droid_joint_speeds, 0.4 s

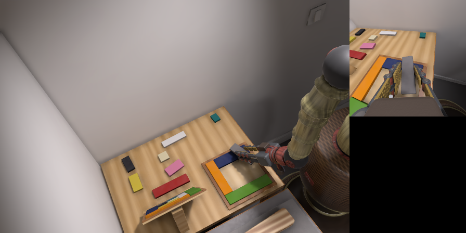R joints -1 6 48 124 63 -47 3, 425 -174 71, 37 -65 -66, -90 -44 -8, 38. Torso joints 179. Base. Camera 760 414 1239, -8 -61 -79, -94 31 -14

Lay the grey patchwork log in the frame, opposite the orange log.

[-0.51, 0.31, -0.22, -0.12, 1.19, -0.08, -0.06, 0.77, 0.000, 0.000, 0.000, 0.000]
